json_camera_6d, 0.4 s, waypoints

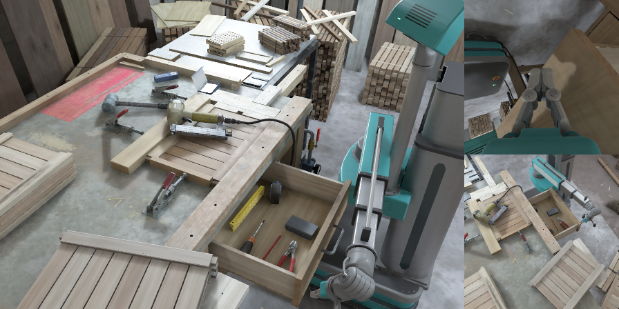R 244 411 1278, -39 40 83, -91 -28 -30, 0. Camera 1122, 0 -80 -60
{"arm": {"position": [0.244, 0.411, 1.278], "rotation": [-0.113, 0.871, -0.478, -0.912, -0.282, -0.297], "gripper": 0.000}}

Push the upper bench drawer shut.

{"arm": {"position": [0.224, 0.405, 1.287], "rotation": [-0.114, 0.867, -0.486, -0.913, -0.285, -0.293], "gripper": 0.000}}
